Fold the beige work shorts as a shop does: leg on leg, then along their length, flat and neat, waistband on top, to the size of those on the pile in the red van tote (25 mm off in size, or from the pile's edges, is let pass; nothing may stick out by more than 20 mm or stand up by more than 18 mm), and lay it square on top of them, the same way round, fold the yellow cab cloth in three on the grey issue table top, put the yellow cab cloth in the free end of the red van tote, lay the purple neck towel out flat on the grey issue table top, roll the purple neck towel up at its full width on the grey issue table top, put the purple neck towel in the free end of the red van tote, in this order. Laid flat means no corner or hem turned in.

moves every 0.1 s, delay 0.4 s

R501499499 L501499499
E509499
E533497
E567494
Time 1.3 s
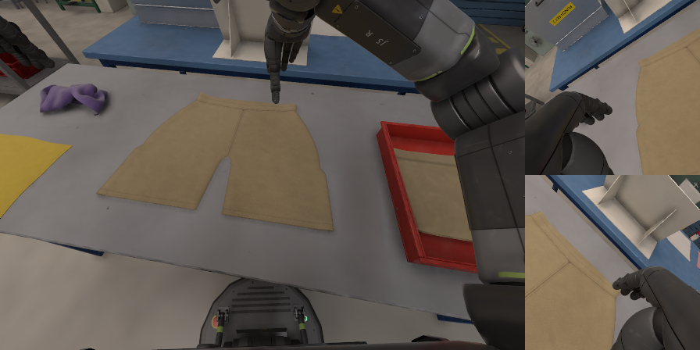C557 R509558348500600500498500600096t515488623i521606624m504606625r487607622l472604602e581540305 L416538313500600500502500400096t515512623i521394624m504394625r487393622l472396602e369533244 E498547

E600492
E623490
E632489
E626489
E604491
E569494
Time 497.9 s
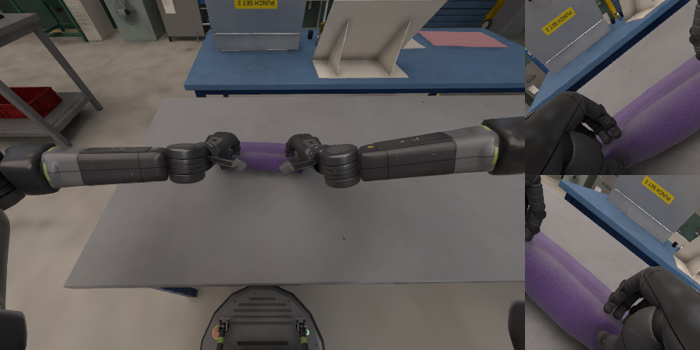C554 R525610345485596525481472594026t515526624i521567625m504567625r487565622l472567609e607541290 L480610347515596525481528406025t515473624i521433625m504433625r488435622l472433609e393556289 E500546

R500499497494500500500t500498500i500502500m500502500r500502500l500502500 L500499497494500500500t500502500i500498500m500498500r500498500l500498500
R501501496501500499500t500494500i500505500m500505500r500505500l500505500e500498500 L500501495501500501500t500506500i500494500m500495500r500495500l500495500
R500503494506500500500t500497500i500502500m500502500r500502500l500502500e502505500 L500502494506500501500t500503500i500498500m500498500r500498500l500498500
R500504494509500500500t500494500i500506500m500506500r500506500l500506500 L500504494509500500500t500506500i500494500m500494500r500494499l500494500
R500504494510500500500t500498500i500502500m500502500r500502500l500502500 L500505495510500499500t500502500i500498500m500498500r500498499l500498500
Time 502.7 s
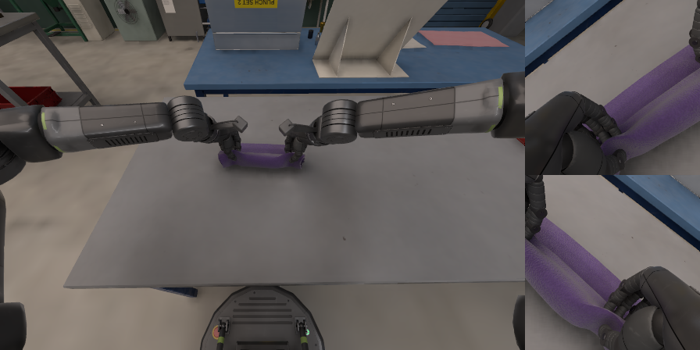C554 R525609346485598488481509598014t517535623i521564625m504565625r487562622l472563609e601529292 L481609349515598487481490402013t516464623i521436625m504436625r488439622l472437609e400545293 E500546

Rt499503499i500496499 Lt499500500l500501500
Rt499501500i499498500m500498500r500498499 Lr500502500l500502500
Rt499499500i500499500m500499500 Lt499500500
R501500501498500500500t499499500i500499500 L500499500498500500500i499501500
R501500502495500500500l500499500 L500499502495500500500
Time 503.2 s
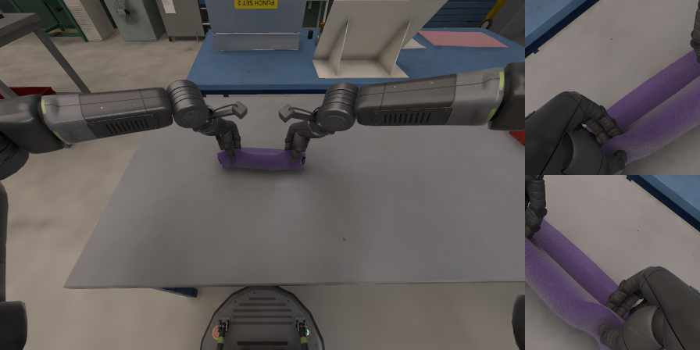C554 R525607346485597480481517597012t517536623i521563625m504563625r487560622l472561609e600529292 L480607348515597479480482404014t516466624i521437626m504437625r488441622l472439609e401545294 E500546

R501500505491500500500t499500500 L500500505491500500500
R500499507488500500500 L500500507488500500500t499499500
R500499509486500500500 L500500508486500500500
R500500509485500500500 L499499509485500500500
R500500509485500500500t499500500 L499500509485500500500e522502512
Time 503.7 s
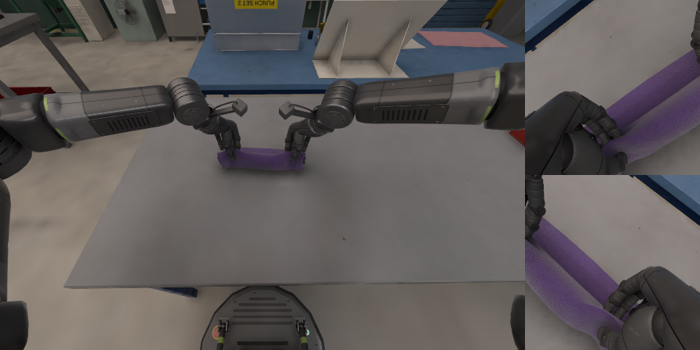C554 R525608347485595474481523595016t516533624i521564625m504563625r487558621l472560609e599530293 L480608349515595474481477405016t516467624i521437626m504437625r488443622l472441609e402545295 E500546

R500500509486500500500 L500500509486500500500
R500500510486500500500 L500500509486500500500
R500501510486500500500 L500500509486500500500
R500502510486500499500 L500501510486500500500
R500502511487500499500 L500503510487500501500
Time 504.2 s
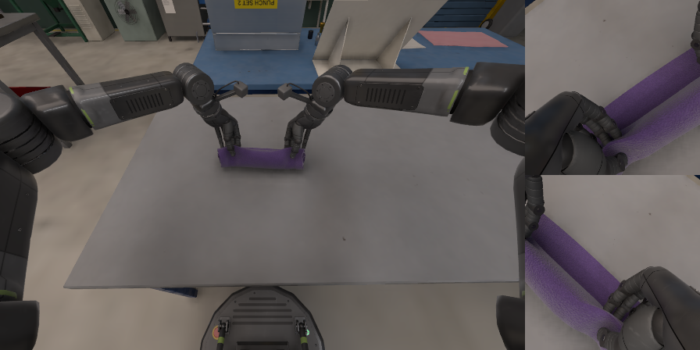C554 R525608350485586451481546587017t516531624i521563625m504563625r487558621l472560609e592536298 L480608353515586451481454413016t515468624i521437626m504437625r488443622l472441609e411546300 E500546

R500504511487500500500 L500504511487500500500
R500505511487500500500 L500505511487500500500
R500505509489500500500 L500505509489500500500
R500503507492500500500 L500504506492500501500
R500501503496500500500
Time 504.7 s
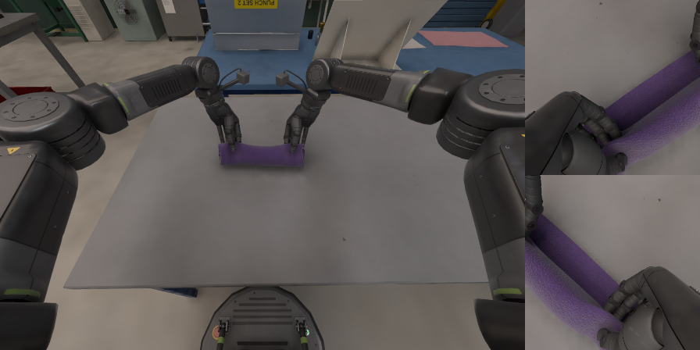C554 R525609355485573433481565574017t515531624i521563625m504563625r487558621l472560609e579544304 L480609357515573433481436426016t515468624i521437626m504437625r488443622l472441609e426551305 E500546

L500499500498500500500
L499499498500500500500
L500499498
hold
hold
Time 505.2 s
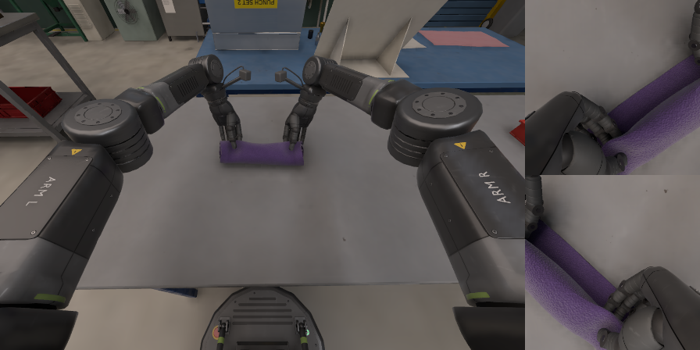C554 R525610358485564424481573566017t515531624i521563625m504563625r487558621l472560609e567550307 L480610360515564424481427435016t515468624i521437626m504437625r488443622l472441609e441555307 E500546

hold
hold
L500498497
hold
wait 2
R501499499 L499500499
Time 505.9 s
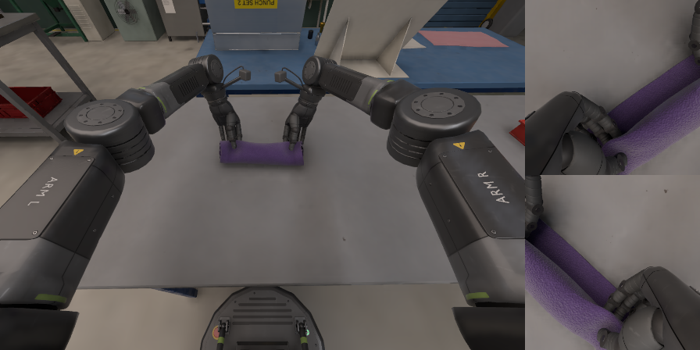C554 R525610358485564425481573566017t515531624i521563625m504563625r487558621l472560609e567550307 L480610360515564424481427434016t515468624i521437626m504437625r488443622l472441609e441555307 E500546

R501500501502500500500 L499501501502500500500
R500502503503500500500 L500502502503500500500
R500502505504500500500i499500500 L500502503504500500500t500499500
R500502506505500500500i499500500r500501500l500502500 L500502504505500500500t500500499r500499500l500498500
R500501506507500500500t500498500i500502500m500502500r500505500l500506500 L499501505507500500500t500502500i500499500m500499501r500495500l500495500
R500500506508500500500t500496500i501503500m500504500r500508500l500509500e506494499 L499500505508500500500t500505500i500497500m500496500r500491500l500491500
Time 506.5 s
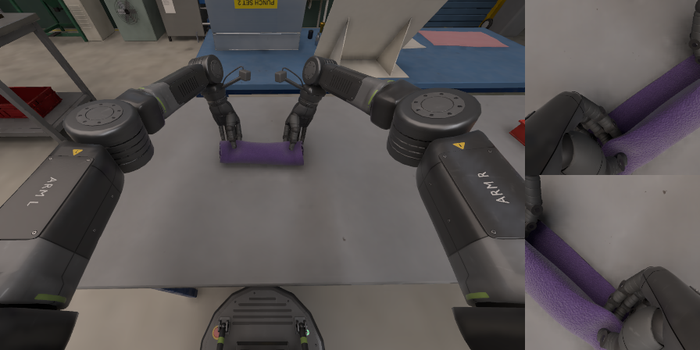C554 R525611359485565426481572567017t515531624i521563625m504563625r487558621l472560609e567550307 L480611361515565426481428433016t515468624i521437626m504437625r488443622l472441609e440555307 E500546

R500499505510500500500t500497500i501502500m500503500l501506500e511491499 L500499506510500500500t500503500i500498499m500498500r500493500l500493500
R499499505510500500500t500495500i500504500m500504500r500506500l501506500e511491497 L501499505510500500500t500506500i500495500m500495500r500493500l501493500
R500499505511500500500t500497500i500502500m500502500l500503500 L500498505511500500500t500502500i500498500m500498500r500497500l501498500
R500498505512500500500t500496500i500503500m500503500r500504500l500504500 L500498504512500500500t500504500i500496500m500496500r500496500l500496500
R500497504512500500500t500498500 L500498504513500500500t500502500i500498500l500498500
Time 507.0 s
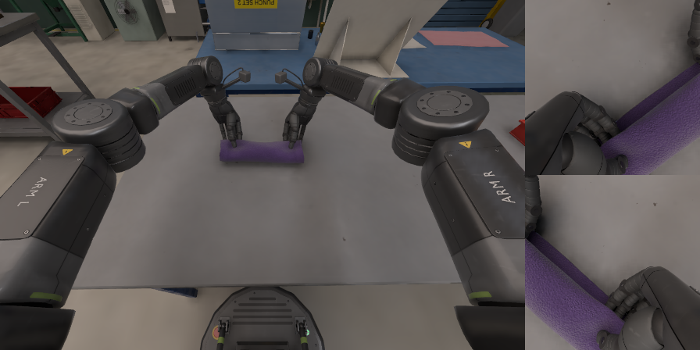C554 R525612363485573434481564575023t515528624i521566625m504566625r487565621l472568609e570548306 L480612364515573433481436425022t515472624i521435625m504435625r488435622l472433609e435554307 E500546

R499496503513500500500t500497500i500503500m500503500r500503500l500503500 L501497504513500500500t500503500i500497500m500497500r500497500l500496500e482492495
R499496503513500500500 L501496503512500499500
R500497502511501501500m500502500l500502500 L500496502510500499500t500502500i500498500m500498500r500498500
R500498502508500501500 L500497501508500499500l500499500
R500499501504500500500
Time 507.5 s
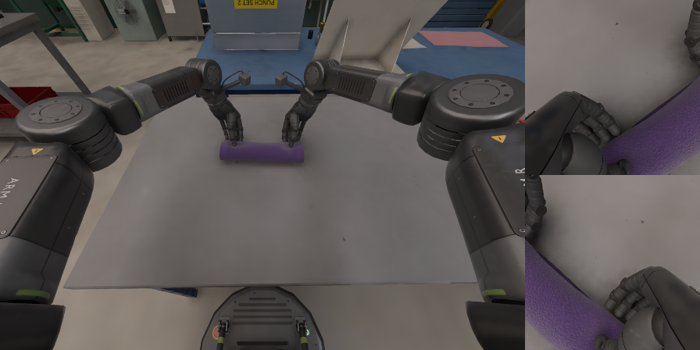C554 R525612366485585449481548586032t515523624i521570625m504570625r487571621l473573609e578543304 L481612368514585449481452414032t515477624i521430625m504430625r488430622l473428609e426551305 E500546

hold
L500499499
hold
hold
R500496499501500500500 L500497499501500501500
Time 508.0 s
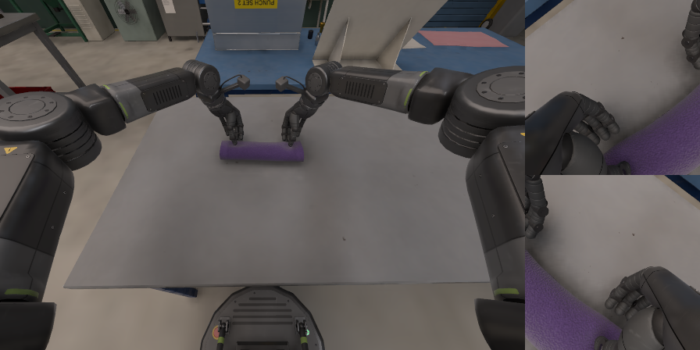C554 R525612368485590459481538591035t515522624i521572625m504572625r487572621l473574609e582541303 L481611369515590459480462410036t515479624i521428625m504428625r488428622l473426609e421549304 E500546

R500494499502500500500 L500495500502500501500t500499500
R500491499504500500500 L500491500504500500500
R500489499505500500500 L500488499505500500500t501500500
R500486499506500500500 L500486498506500500500t500501500
R500485497507500500500t500497500i500503500m500503500r500503500l500503500 L500485498507500500500t500503500i500498500m500498500r500497500l500497500
R500484496510500500500e511481491 L499484496510499500500i500497500
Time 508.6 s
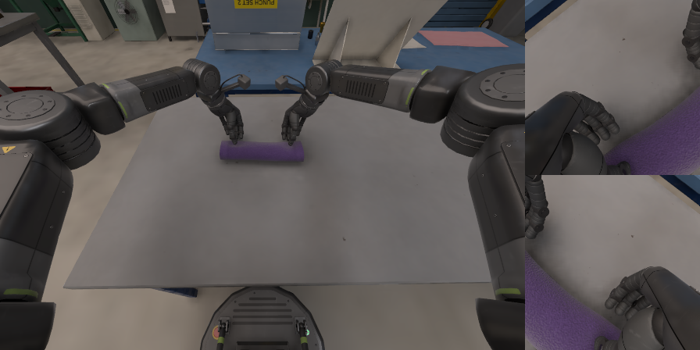C554 R524610368485591461481536591035t515522624i521572625m504572625r487572621l473574609e583540302 L481610370515591461480464409035t515478624i521428625m504428625r488428622l473426609e420548304 E500546

R501483494513500500500l500502500e513478490 L500482494513500500500m500498500e482485491
R500481491515500500500t500497500i500503500m500503500r500503500l500503500 L499482491515500500500t500503500i500497500m500496500r500497499l500497500
R500480490515500500500l500502500 L500481490515500500500m500498500r500498499l500498500
R500483490512500500500t500497500i500503500m501503500r500503500l500503500 L500484490512500500500t500504500i500497500m501497500r500497500l500497500
R501487493509500501500 L500487492509500500500
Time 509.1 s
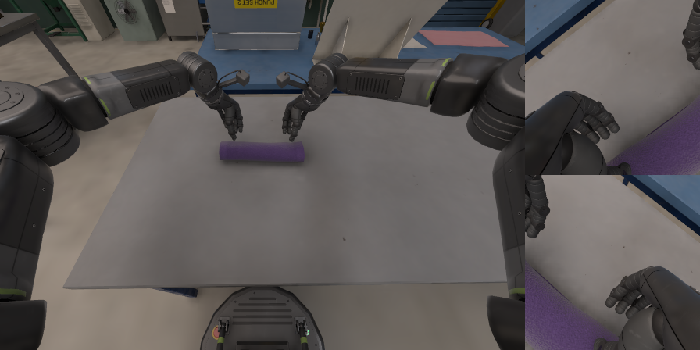C554 R525604368485596475481522596040t515519624i521574625m503575625r487575621l472577609e588532299 L481603369515596475481478404040t515481624i521426626m504426625r488425622l473423609e414543301 E500546

R500493495m500501500 L500493496m500498500
L500496498
hold
R500499499
hold
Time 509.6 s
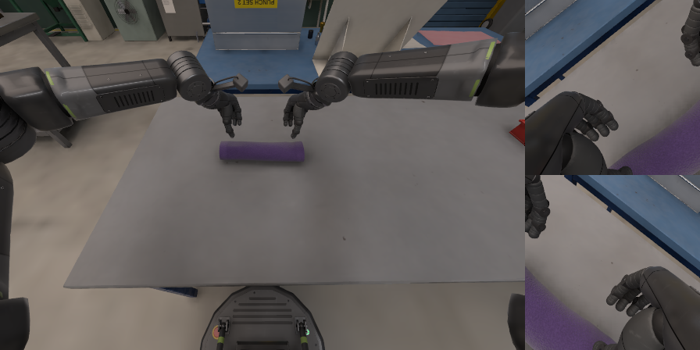C554 R525597365485599493481504598047t515516624i521578625m504578625r487578621l472580609e593524294 L481597367515599493481495402048t515485624i521422626m504422625r488421622l472420609e407538297 E500546

R500497498t500498500i500501500m500501500r500502500l500501500 L498497497
R498494498501501499500 L493494493
R496489497501501498500t500497500i500503500m500503500r500503500l500503500 L487489488
R494486496501502498500 L481485482
R492484495500502498500t501496500i500504500m500504500r501503500l500503500 L477483478
R491484495501502498500l500503500 L476483477e476491480
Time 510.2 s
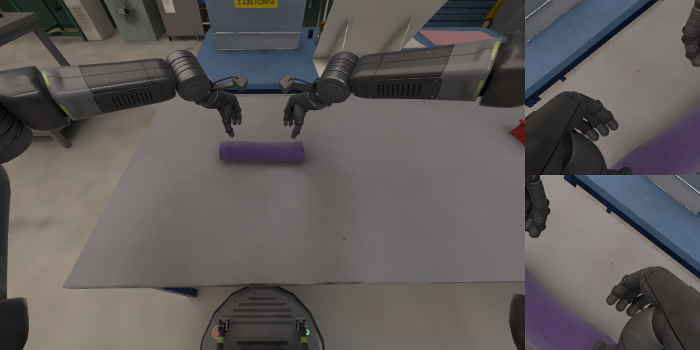C554 R525597365485599492481505598048t515515624i521578625m504579625r487579621l472581609e593524294 L480596366515599492481495402048t515485624i521422626m504421625r488421622l472419609e406538296 E500546

R491486495501502497500t500496500i500504500m500504500r500504500l501502500 L477484476
R491489495501503497500l501502500 L477485476
R491492495501503498500t500496500i500504500m500503500r500504500l500503500 L477487476
R490493495501502498500 L477487476
R489496495501502498500t500496500i500504500m500504500r500504500l500501500 L477488475
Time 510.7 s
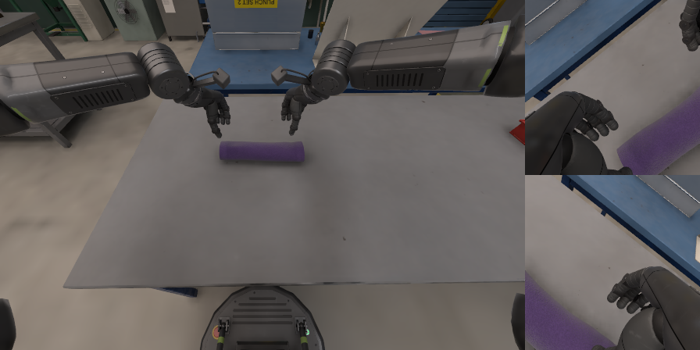C554 R521591364488599494484504599057t515511624i521583625m504583625r488583621l472586609e590519293 L471590358515599493481496402048t515485624i521422626m504421625r488421622l472419609e395534287 E500546

R488498495501503498500l500502500e485493502 L478489474
R488499495501503498500t500496500i500504500m500504500r500504500l500504499e484493502 L478489474
R488499496501503497500l500504499e482494503 L478490474
R487499496501502497500t500496500i500504500m500504500r500504500l500504498e482495503 L478490473
R485499496501502497500 L478491472
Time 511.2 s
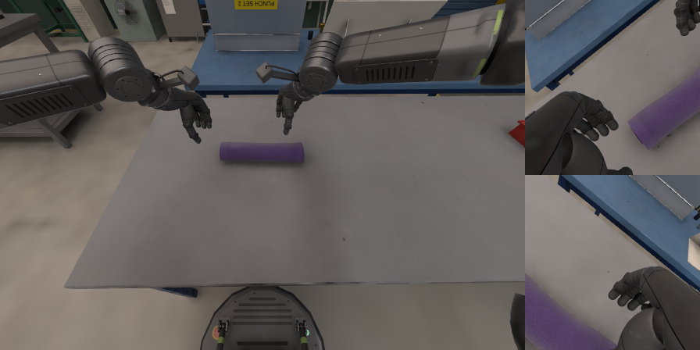C554 R517588362491600496489503599068t515505624i521588625m504588625r488589621l472589609e584516294 L459584346515599493481496402048t515485624i521422626m504421625r488421622l472419609e383535276 E500546

R485500495501503498500t500496500i499504500m500504500r500504500l500505498 L479492472
R485500496501503498500 L478492472
R485500496501503498500t500496500i500504500m500504500r500504500l499506497 L479493472e484508467
R484501496501502497500e484506507 L479493471e486509466
R484501496501502498500t500497500i500502500m500503500r500503500l500503499e488511508 L482495473e488509469
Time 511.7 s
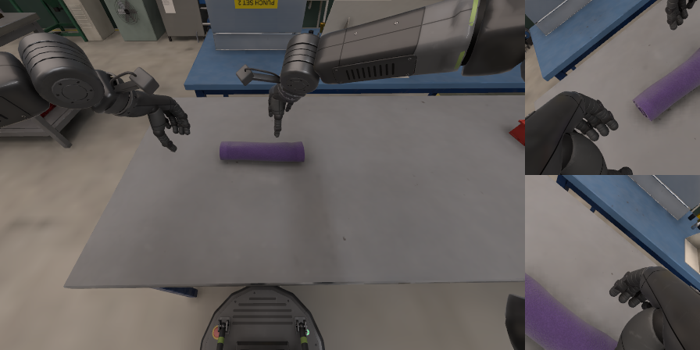C554 R510588360496600498493502600078t515501624i521594626m504593625r487594621l473592608e576513295 L448580334515599493481496402048t515485624i521422626m504421625r488421622l472419609e374537262 E500546

R487502496501502499500i500501500e490512508 L486497478
R493501498e494508505 L491498486
R498499499500501499500e497505503
R500499499e499502501
R501499499500500500500e499500500
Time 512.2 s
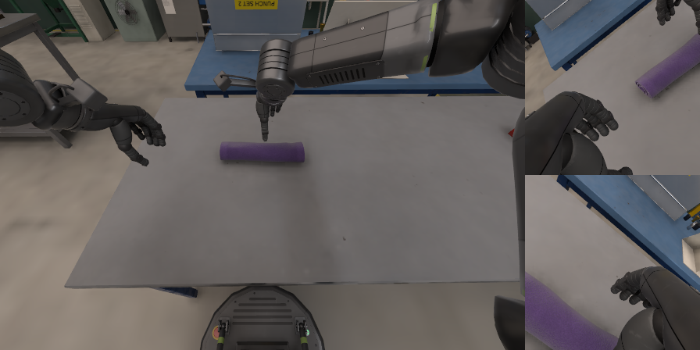C554 R502589359500600500497500600088t515495624i521599625m503598625r487599622l473598606e570515298 L438578321515599493481496402048t515485624i521422626m504421625r488421622l472419609e368542247 E500546

hold
hold
hold
hold
hold
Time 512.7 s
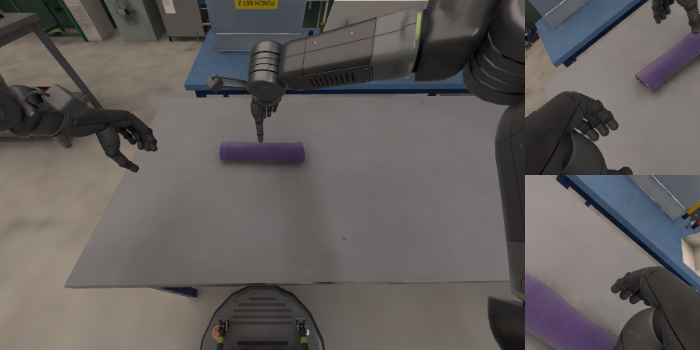C554 R501589359500600500499500600089t515495624i521599625m503599625r487599622l472599605e569516299 L436577319515599492481495402048t515485624i521422626m504421625r488421622l472419609e367542245 E500546

R502499500 L502498500
hold
hold
L501499499
hold
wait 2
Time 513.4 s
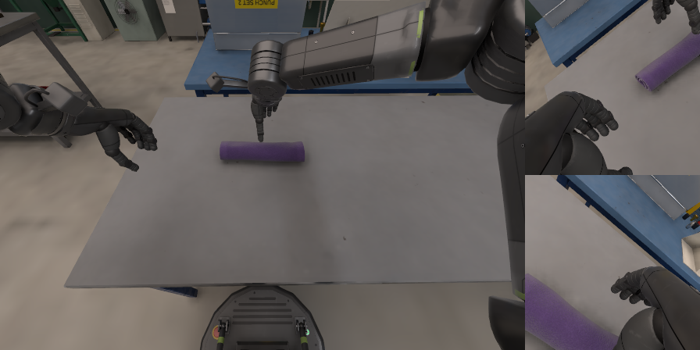C554 R501589359500600500498500600089t515495624i521599625m503599625r487599622l472599605e569516299 L437577319515599492481495402048t515485624i521422626m504421625r488421622l472419609e367542246 E500546

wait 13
R501504499
R501510499e502511505
R501518498e502518508
R501523499e503520508
R501527499e503524510
R501526499e503527509
R501527498
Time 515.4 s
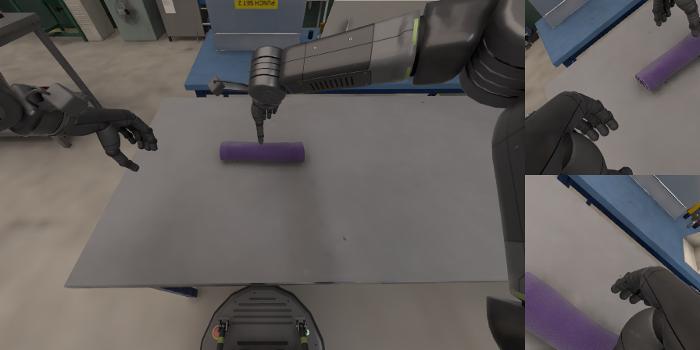C554 R501593359500600500499500600089t515495624i521599625m503599625r487599622l472599605e570520300 L437578319515599492481495402048t515485624i521422626m504421625r488421622l472419609e367542246 E500546

R501527498
R501527499
R501526499
R501521499
R501516499
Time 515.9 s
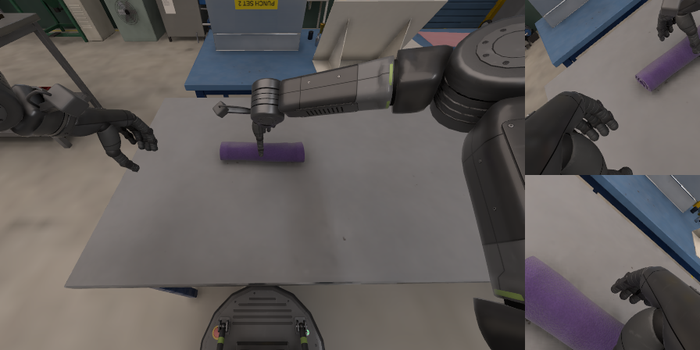C554 R501606359500600500498500600089t515495624i521599625m503599625r487599622l472599605e571531304 L437578319515599492481495402048t515485624i521422626m504421625r488421622l472419609e367542246 E500546

R501508499
hold
hold
hold
Rt500501500r500499500
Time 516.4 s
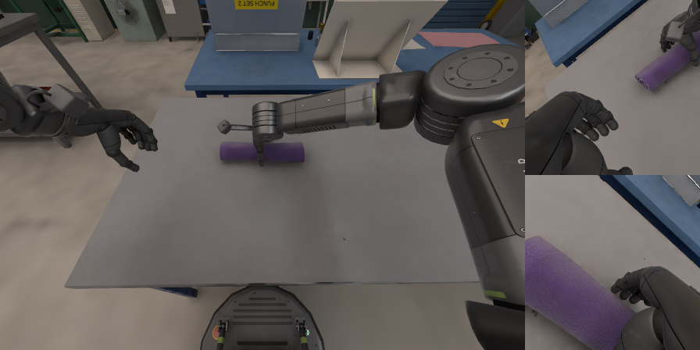C554 R501616359500600500499500600089t515495624i521599625m503599625r487599622l472599605e570537306 L437578319515599492481495402048t515485624i521422626m504421625r488421622l472419609e367542246 E500546

Rt500505501i500498500m501499500l500499501
Rt500502500m501498500r500498500l500501500
Rt500501500i500499500m500499500r500497500l500497501
Rt500505501i500498501m500498500
Rt501500500i500499500m500499500l500498501
Rt500504500i500497500m500499500
Rt500504500i500497500m500499500
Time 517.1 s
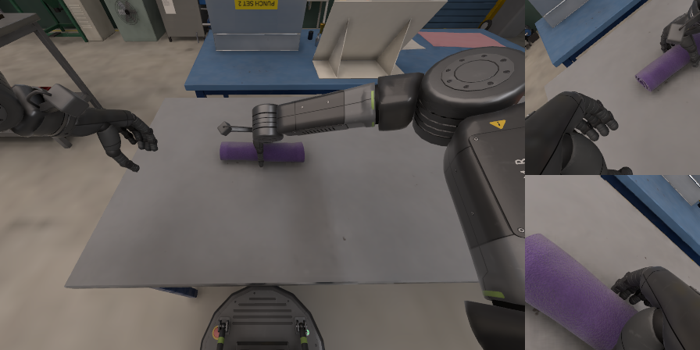C554 R501616359500600500498500600085t515497625i521597626m504597625r487597622l472598605e570537306 L437578319515599492481495402048t515485624i521422626m504421625r488421622l472419609e367542246 E500546

Rt500499499i500500499l500501499
Rl499500500
Rt500499500i500499500m500497500r500497500l500501500
Rt500504500m500498500l500497501
Rt500507501i500496501m500498500r500495500l501495502
Rt500503500i500497500m500496500l500499500
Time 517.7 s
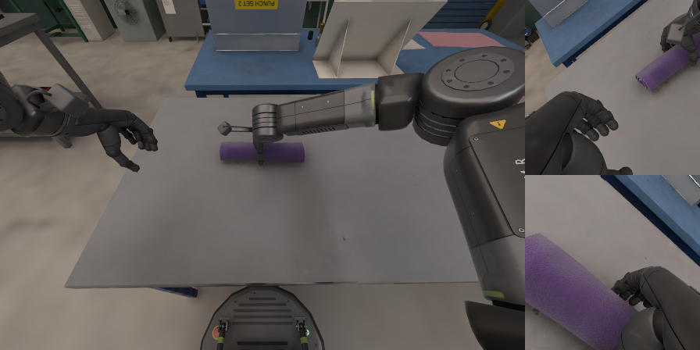C554 R501616359500600500498500600079t515501625i521594625m504596625r487596622l472597606e570537306 L437578319515599492481495402048t515485624i521422626m504421625r488421622l472419609e367542246 E500546

Rt500502500m500498500l499500500
Rt500499499i500500499m500498500l499501500
Rt500501500r500497500l500499500
Rt500506500i500497500m500497500
Rt499500500i500498500m499500500r500498500l500499500
